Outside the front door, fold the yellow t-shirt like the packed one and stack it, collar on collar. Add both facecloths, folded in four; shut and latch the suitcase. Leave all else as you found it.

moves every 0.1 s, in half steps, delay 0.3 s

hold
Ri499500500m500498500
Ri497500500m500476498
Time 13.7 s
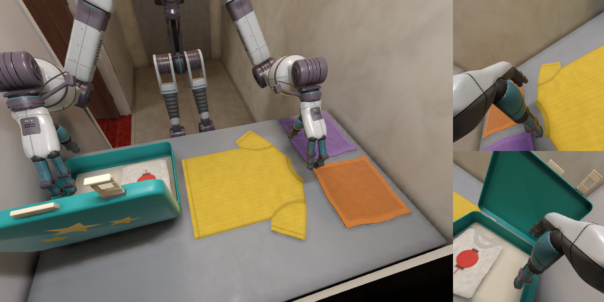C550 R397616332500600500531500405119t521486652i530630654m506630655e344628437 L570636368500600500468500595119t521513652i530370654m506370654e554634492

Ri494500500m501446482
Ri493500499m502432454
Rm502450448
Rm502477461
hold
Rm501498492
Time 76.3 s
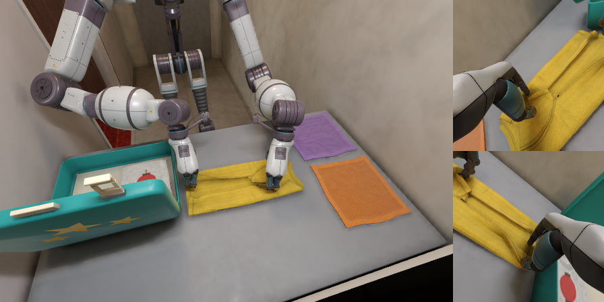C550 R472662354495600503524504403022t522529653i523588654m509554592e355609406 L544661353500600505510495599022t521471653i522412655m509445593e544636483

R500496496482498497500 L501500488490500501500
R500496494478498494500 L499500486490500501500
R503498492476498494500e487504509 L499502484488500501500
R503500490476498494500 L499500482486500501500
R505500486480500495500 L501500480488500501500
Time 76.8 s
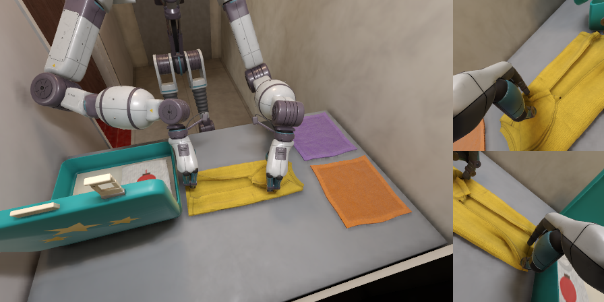C550 R472662353497600493525494403022t522529653i523588654m509554592e353610408 L545661351500600500510500600022t521471653i522412655m509445593e543637484

R505500482486500497500 L500498474492500501500
R506500476492500499500 L498500470
R506502472 L498500468498502500500
R508502471 L500500470
R508498473 L502498472
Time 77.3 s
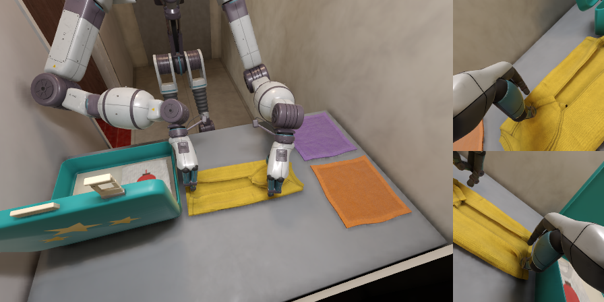C550 R473661349500597476525477406022t522529653i523588654m509554592e352611410 L544661345499600490510510599022t521471653i522412655m509445593e541637483

R506496476e507492488 L502496476
R505494482e505490488 L503494480
R505490484 L503486484
R507482488 L503482488
R507476492 L505478490
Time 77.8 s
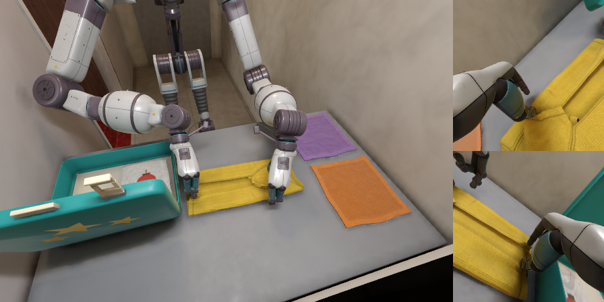C550 R475661342500597475525476406022t522529653i523588654m509554592e355610407 L545661337499600490511510599022t521471653i522412655m509445593e541634476

R506474494 L505476492
R504476494 L502476494
R504480496 L500482496
R502488498 L500488496
hold
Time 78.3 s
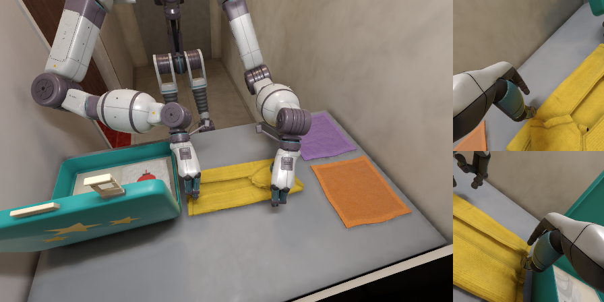C550 R476656339501597475525476406022t522529653i523588654m509554592e356608405 L546656334499599490511510599022t521471653i522412655m509445593e542632473

hold
hold
R511494515504490500500 L510498505500508500500
R524490528506480502500 L519496509500518498500
R531488536508476503500e499482486 L527494512502522498500
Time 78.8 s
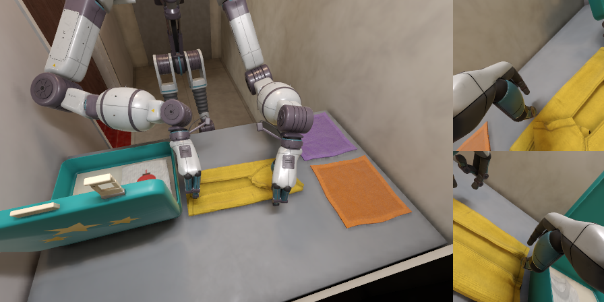C550 R477654339500597475525476406022t522529653i523588654m509554592e357608404 L546654334499599490511510599022t521471653i522412655m509445593e542632472

R533490539510474503500e499480484 L527496512502524500500
R533488537510472503500e503482484 L527496512502526500500
R537490539510472503500e507484482 L527498512504526498500
R541490539510470503500 L525496512504528498500
R545490539512468503500 L527496514504528500500
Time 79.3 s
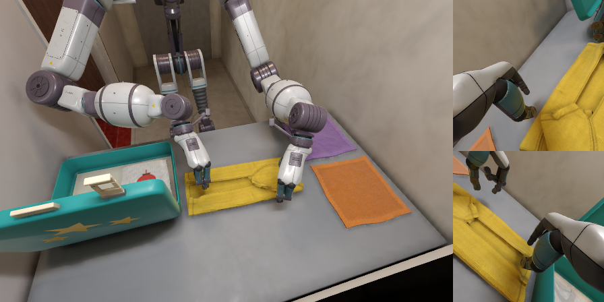C550 R485651348502598482546483413022t522529653i523588654m509554592e357604401 L552653337499600491530509595022t521471653i522412655m509445593e551627472

R549492538512468505500 L527498514502530500500
R555492536512468505500 L527498514502530498500
R560494534512466503500 L527498514504532498500
R562496531512466503500e544478471 L525496512504532500500
R566498527510466503500 L525498512504532500500
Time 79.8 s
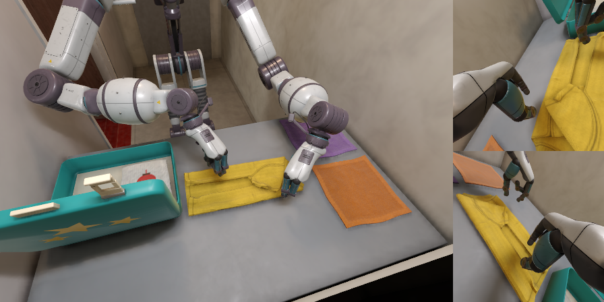C550 R496649358502600491567492426022t522529653i523588654m509554592e361601397 L558652340499600494552506585022t521471653i522412655m509445593e557622471

R572498523508464503500 L523500514504532498500
R580502526506464500500 L523500514504534498500
R586502528502464500500 L521498514504534498500
R590506529500466500500e581488484 L519498511504532498500
R594506529500466498500e585486486 L517500513504530498500
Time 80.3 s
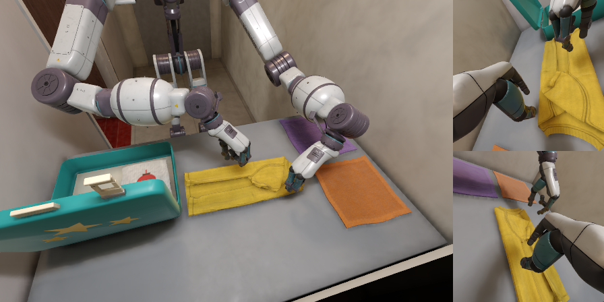C550 R516648367500600500589500454022t522529653i523588654m509554592e378596389 L565652344499600497578503563022t521471653i522412655m509445593e564613465

R594508527500466498500 L519504513502526498500
R590510527500466498500 L517510515502522500500
R582510526500466498500 L515512515502520500500
R576510524500468498500 L513514515500518500500
R565510519500470500500 L511516511500518500500
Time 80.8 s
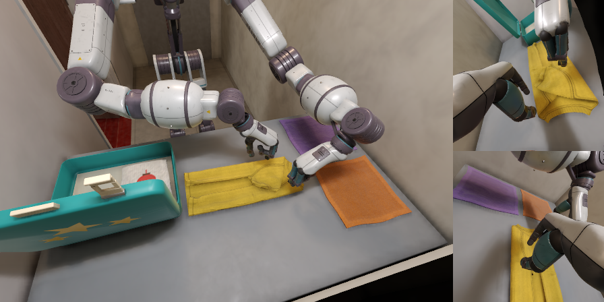C550 R541650374500600500599500485022t522529653i523588654m509554592e402593386 L570652348500600499592500540022t521471653i522412655m509445593e567607460

R555512516500470500500 L508514507500518500500
R543514511500476498500 L504512502502512500500
R535516509500482498500e544496507 L500514502502508500500
R527516508500486500500 L500514500
R524514506500490500500 L500512500
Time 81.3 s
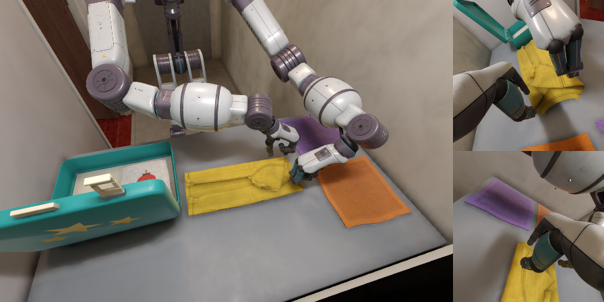C550 R557653379500600500599500512022t522529653i523588654m509554592e418591387 L572656350500600499597501526022t521471653i522412655m509445593e568604458

R520518505500492500500 L500510500
R514518503500492500500 L500510500
R508510501 L500506500
hold
hold
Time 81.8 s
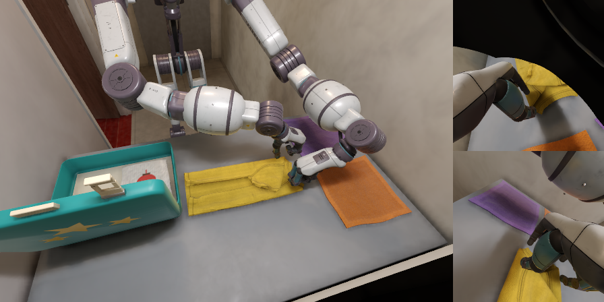C550 R564658381500600501597500523022t522529653i523588654m509554592e429592390 L572660350499600500597501524022t521471653i522412655m509445593e567604456

hold
R498508502 L500508500
R496516500 L500516498
R494522500 L498522496
R492522499 L498520496
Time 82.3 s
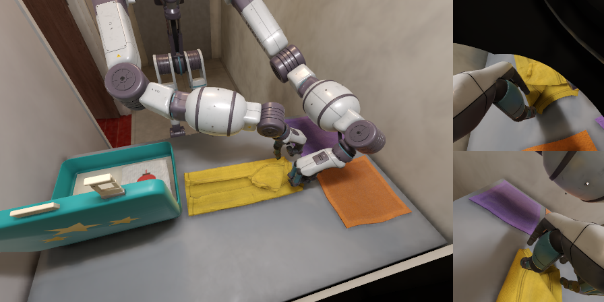C550 R564659381500600500597500524022t522529653i523588654m509554592e429592391 L572660350500600500597501524022t521471653i522412655m509445593e567604456

R492520501 L498520496
R494518502 L498518498
hold
L500502500
hold
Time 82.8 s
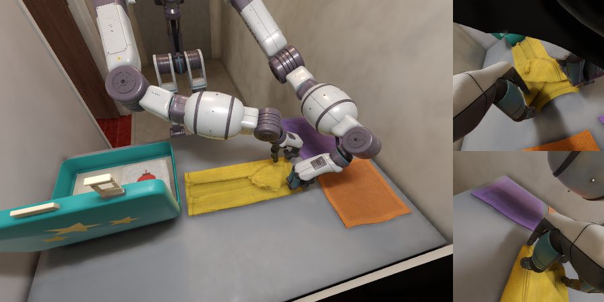C550 R562665381500600501597500524022t522529653i523588654m509554592e428595392 L572666349499600500597501524022t521471653i522412655m509445593e565604455

hold
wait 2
R500504500 L500502500
R500506500 L500504500
R500506500 L500506500
R500506500 L500506500
